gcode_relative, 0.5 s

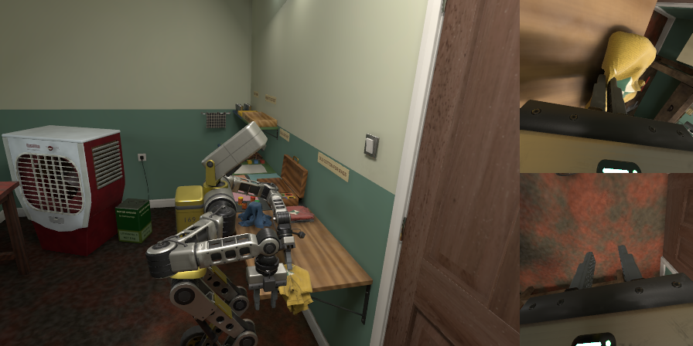R 152 -494 912, 0 0 -100, 100 2 0, 38. L 332 -153 787, 1 -60 -80, 1 -80 60, 5. Base. Camera -30 -1246 1570, 19 93 -31, 98 -19 3

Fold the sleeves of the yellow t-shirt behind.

T2 G91 G1 X3.4 Y52.4 Z-3.9 A2.5 B-0.1 C-0.2 S0.0
